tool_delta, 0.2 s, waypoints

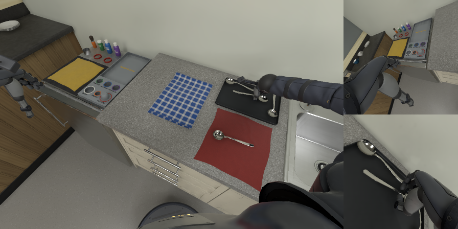R 439 602 554, 15 99 2, 44 -9 89, 5, tips 18 32 107, 18 61 108, 6 44 74, -10 40 66, -21 39 59. L -416 351 313, 0 100 0, 24 0 -97, 96, tips 15 12 123, 21 -106 124, 4 -106 125, -13 -107 122, -28 -104 102. Base. Head -14 54. Camera 616, 0 81 59, 100 0 0

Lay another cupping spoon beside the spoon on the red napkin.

R500499502500500500496t499501500i500495500m500500499r500500500l500500500 L500500500 E500500
